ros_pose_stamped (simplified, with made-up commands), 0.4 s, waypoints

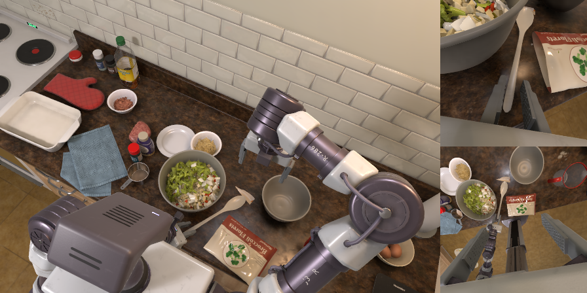R 431 -114 491, 0 0 -100, 0 -100 0, 104. L 324 41 28, 61 -35 -71, -50 -87 0, 27. Camera 24 -150 1223, 48 19 -86, 46 -89 6
right_pose: {position: {x: 0.4309, y: -0.1144, z: 0.4910}, orientation: {x: -1.000, y: 0.000, z: 0.000, w: 0.000}}
right_gripper: {position: 0.1040}
left_pose: {position: {x: 0.3244, y: 0.0412, z: 0.0279}, orientation: {x: 0.892, y: -0.238, z: 0.370, w: 0.099}}
left_gripper: {position: 0.0266}

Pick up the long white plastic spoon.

right_pose: {position: {x: 0.4318, y: -0.1146, z: 0.4907}, orientation: {x: -1.000, y: 0.000, z: 0.000, w: 0.000}}
left_pose: {position: {x: 0.3400, y: 0.0329, z: 0.0055}, orientation: {x: 0.892, y: -0.238, z: 0.371, w: 0.099}}
left_gripper: {position: 0.0000}
